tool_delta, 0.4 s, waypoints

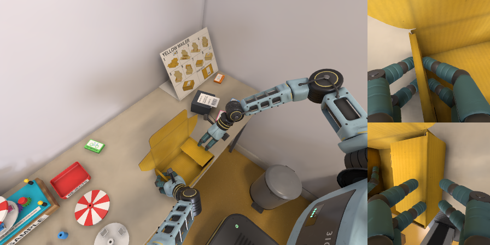R 121 733 412, -45 86 -23, 57 47 67, 29, tips 19 -22 131, 19 23 131, -19 23 131, -19 -11 127. L -58 773 269, -45 67 59, 83 7 56, 4, tips 19 -3 128, 19 -23 129, -19 -15 130, -19 4 129. Base. Camera 1595, 2 80 60, 100 -3 0

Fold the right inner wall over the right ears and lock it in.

R502490497508500504499t500499501i500499500m500500500r500456505 L495504505499500499496t500485490i500523491m500534480r500473481 B500500500
